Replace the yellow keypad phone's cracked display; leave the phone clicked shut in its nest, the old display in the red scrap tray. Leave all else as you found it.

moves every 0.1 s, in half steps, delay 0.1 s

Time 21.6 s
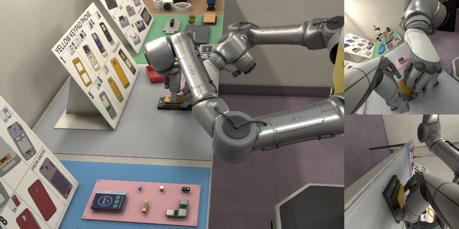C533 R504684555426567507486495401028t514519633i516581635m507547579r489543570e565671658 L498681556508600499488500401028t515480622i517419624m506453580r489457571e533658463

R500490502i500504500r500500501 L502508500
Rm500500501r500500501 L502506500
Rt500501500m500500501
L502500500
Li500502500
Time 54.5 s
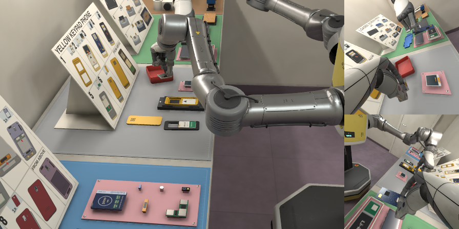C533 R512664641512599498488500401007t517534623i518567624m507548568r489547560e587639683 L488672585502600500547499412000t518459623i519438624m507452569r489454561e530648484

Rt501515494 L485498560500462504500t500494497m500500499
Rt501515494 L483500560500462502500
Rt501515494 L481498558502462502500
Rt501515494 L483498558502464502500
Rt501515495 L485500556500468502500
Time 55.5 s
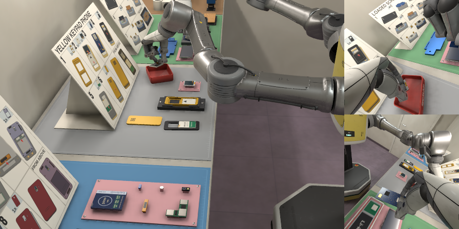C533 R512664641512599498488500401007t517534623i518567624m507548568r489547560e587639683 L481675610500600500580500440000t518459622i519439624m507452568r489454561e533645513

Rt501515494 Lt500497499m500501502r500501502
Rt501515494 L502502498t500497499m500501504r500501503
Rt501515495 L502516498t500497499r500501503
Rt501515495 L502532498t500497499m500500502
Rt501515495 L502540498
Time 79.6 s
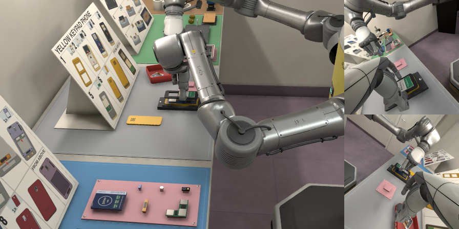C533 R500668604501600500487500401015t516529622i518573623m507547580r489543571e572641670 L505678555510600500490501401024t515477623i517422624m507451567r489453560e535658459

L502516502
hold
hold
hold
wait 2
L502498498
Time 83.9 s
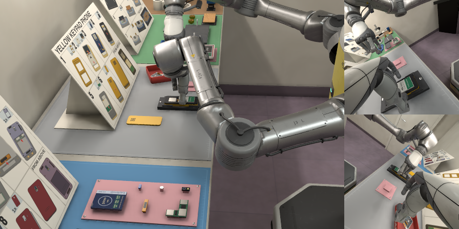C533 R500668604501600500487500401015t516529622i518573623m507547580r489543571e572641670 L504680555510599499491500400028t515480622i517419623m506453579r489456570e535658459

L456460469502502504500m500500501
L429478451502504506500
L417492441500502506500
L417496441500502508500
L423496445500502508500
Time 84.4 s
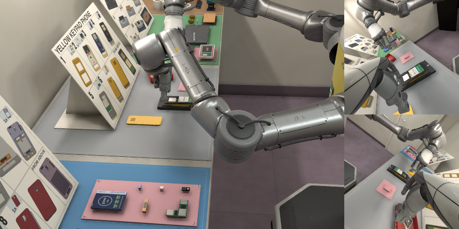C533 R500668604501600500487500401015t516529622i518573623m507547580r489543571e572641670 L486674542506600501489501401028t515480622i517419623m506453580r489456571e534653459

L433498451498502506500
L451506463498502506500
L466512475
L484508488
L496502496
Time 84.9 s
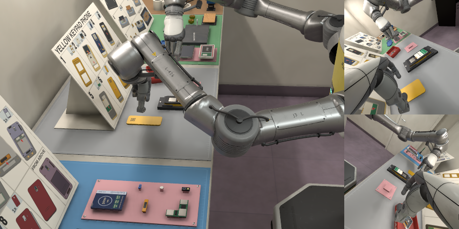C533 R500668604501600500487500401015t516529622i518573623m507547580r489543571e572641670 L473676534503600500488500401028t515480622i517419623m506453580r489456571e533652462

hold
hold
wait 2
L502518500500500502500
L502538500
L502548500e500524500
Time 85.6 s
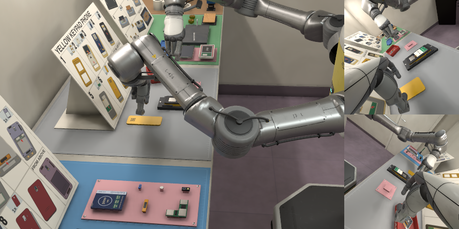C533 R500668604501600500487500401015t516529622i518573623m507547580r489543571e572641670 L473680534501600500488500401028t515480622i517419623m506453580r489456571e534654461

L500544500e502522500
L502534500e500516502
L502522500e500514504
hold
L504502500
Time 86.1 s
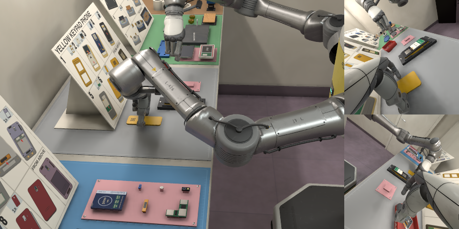C533 R500668604501600500487500401015t516529622i518573623m507547580r489543571e572641670 L472688534501600500488500401028t515480622i517419623m506453580r489456571e534658460

Li500502500
Lt501496500i501505500
hold
Li501505500
Lt500497499i500503499
Lt500496499i500505499m500500498r500500498
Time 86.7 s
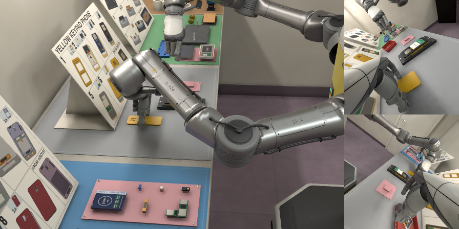C533 R500668604501600500487500401015t516529622i518573623m507547580r489543571e572641670 L473688534501600500488500401024t515478622i517423623m506453580r489456571e534658460

Lt500494499i500505499m500500497
Li501505499m500500497r500500497
Lm500500497
L502496498
L502490498t500494499
L502472500
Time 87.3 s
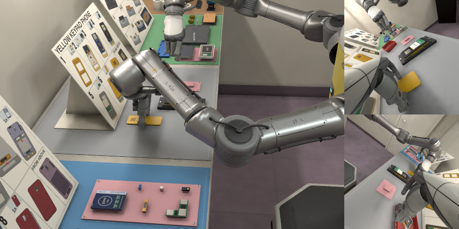C533 R500668604501600500487500401015t516529622i518573623m507547580r489543571e572641670 L473688534501600500488500401024t515478622i517423624m507453576r489456568e534658460

L502456500t501493499i501507498m500500499r500499499
L502450500
L502454500t501491498i501509497m500500498r500499498
L502472500
L502490498t501490498i501510497m500499498r500500498
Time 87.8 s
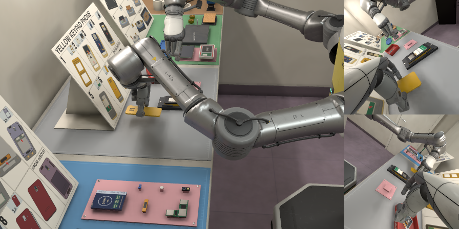C533 R500668604501600500487500401015t516529622i518573623m507547580r489543571e572641670 L473677534501600500488500401024t515478623i517423624m507453574r489455566e533652462

L502498498t501489498i502511497
Lt501488497i502512496m500500498r500500498
L506498502t501487497i502513496
L524496514t501486497m500500498
L546494531500500498500t501485497i501514495r500499499
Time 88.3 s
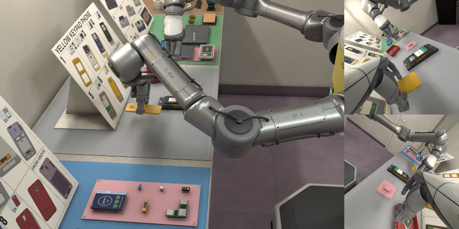C533 R500668604501600500487500401015t516529622i518573623m507547580r489543571e572641670 L473677534501600500488500401024t515478623i518423624m507453571r489455563e534653461

L565494545502500496500t501485496i502515494
L577492553502500496500t501484496i502516494m500499499r500499498e502506492
L581492555502498496500t502483496i503517494m500499498e502506494
L579492555502498494500t502483496
L569498549t502483495
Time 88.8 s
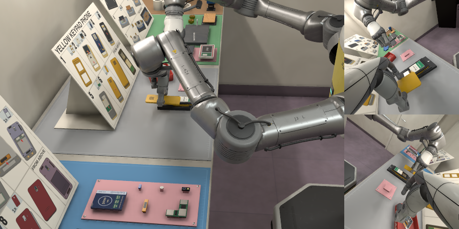C533 R500668604501600500487500401015t516529622i518573623m507547580r489543571e572641670 L492675548504600500489501401024t515478623i517423624m507451569r489454561e534655459

L555506539t501483495r500500499
L534514525502500498500t501483495
L516520510t501483495
R502498498 L506514500t501483495
L504504498t501483496m500500499
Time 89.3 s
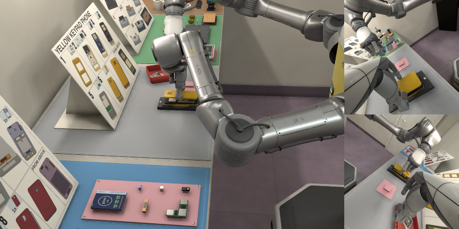C533 R500668604501600500487500401015t516529622i518573623m507547580r489543571e572641670 L502679555506600501489502401024t515478623i518423624m507451568r489454560e535658459

Lt501483496
Lt501483496
Lt501483495
L500504500502500498500t501483495
L498508502t501483495
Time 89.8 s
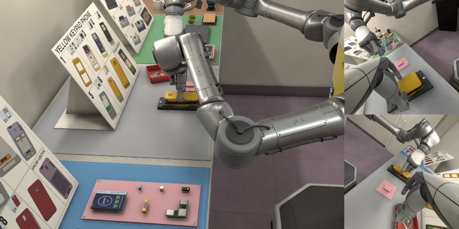C533 R500668604501600500487500401015t516529622i518573623m507547580r489543571e572641670 L502679555506600501489502401024t515478623i518423624m507451567r489454560e535659459

L500510500500498498500t501483495
L502510500t501483496
L502508500t502483496
L502506500t502483496
L502506498t502483495
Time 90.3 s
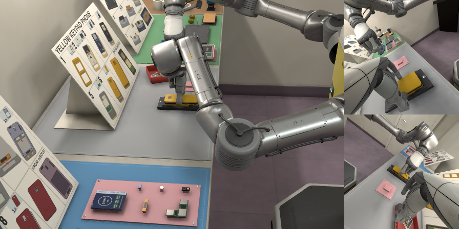C533 R500668604501600500487500401015t516529622i518573623m507547580r489543571e572641670 L502682556508600502490503401024t515478623i518423624m507451567r489454560e535660459

L502508498t502483495i502517493
L502512498t502483496
L502514498t502483496
L502516498t502483497
L502518498t502483497
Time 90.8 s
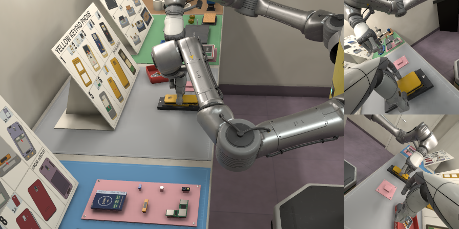C533 R500668604501600500487500401015t516529622i518573623m507547580r489543571e572641670 L502682556507600502490503401025t515478622i517423623m507451567r489454560e535660459

Lt502483497i503517494
Lt501483496
Lt501483496
Lt501483497
Lt501483497
L500510498t501483497
L500504498t501483497
L502500498t501483497
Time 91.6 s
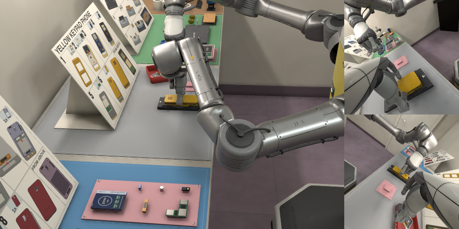C533 R500668604501600500487500401015t516529622i518573623m507547580r489543571e572641670 L502682556507600502490503401025t515478622i517423623m507451567r489454560e535661459

L502496498t501487498i502513496
Lt500496499i500504499
L502496500t500501500i500500499
Li500499500
Lt500502500
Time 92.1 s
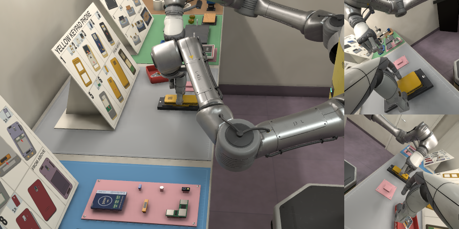C533 R500668604501600500487500401015t516529622i518573623m507547580r489543571e572641670 L502682556508600502490503401025t515478622i517423623m507451567r489454560e535660459

Lt500503499i500496500m500501502r500501502
Lt500502500i499496500m500501506r500501505
Lm500501506r500501506
Lm500500507r500501506
L502494498t500499500m500500506r500501505
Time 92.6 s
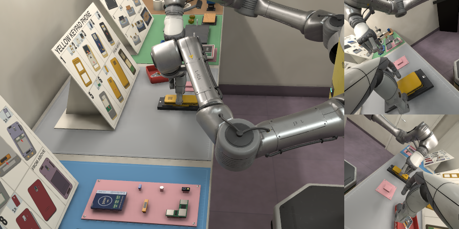C533 R500668604501600500487500401015t516529622i518573623m507547580r489543571e572641670 L502682556508600502490503401029t515481622i517419623m507453573r489455566e535660459

L502486498t500501501i500498501m500500505r500501504
L502468498t499505505i500494505m500500503
L502448494t499506506i500493506r500500502
L510432476i500496504m500500501
L517426452t500502501
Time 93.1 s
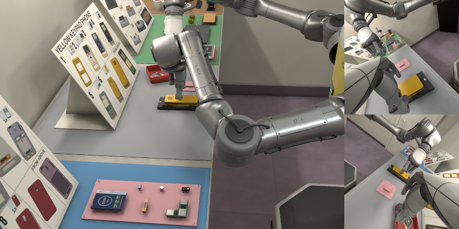C533 R500668604501600500487500401015t516529622i518573623m507547580r489543571e572641670 L502674555508600502490503401037t513486627i516411629m507453580r489456571e535655458

L523434432t500501500e515462450
L527448420
L527458422
L525464430
L521474446
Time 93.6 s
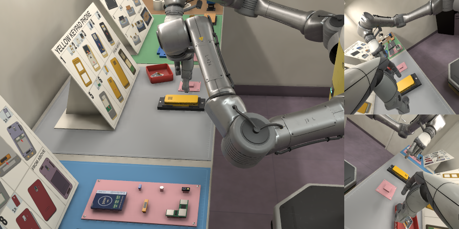C533 R500668603501600500487500401015t516529622i518573623m507547580r489543571e572641670 L508659536507600502490503401039t513487628i516411629m507453580r489456572e541647443

L515482460
L508490478
L504496492
hold
hold
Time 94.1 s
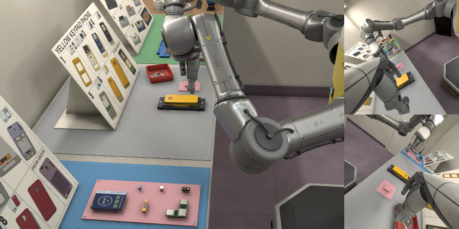C533 R500668604501600500487500401015t516529622i518573623m507547580r489543571e572641670 L511656529507600502490503401039t513487628i516411629m507453580r489456572e543646439

hold
L502498500
hold
hold
hold
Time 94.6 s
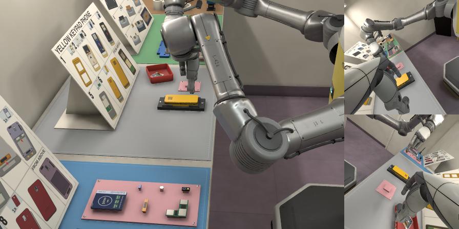C533 R500668603501600500487500401015t516529622i518573623m507547580r489543571e572641670 L511656529508600502490503401039t513487628i516411629m507453580r489456572e543646439

hold
hold
hold
hold
hold
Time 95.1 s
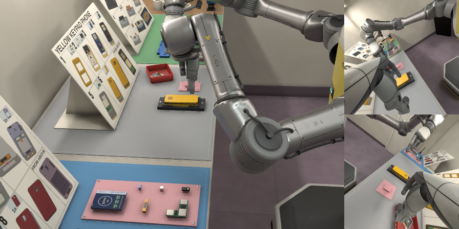C533 R500668603501600500487500401015t516529622i518573623m507547580r489543571e572641670 L511656529508600502490503401039t513487628i516411629m507453580r489456572e543646439

done
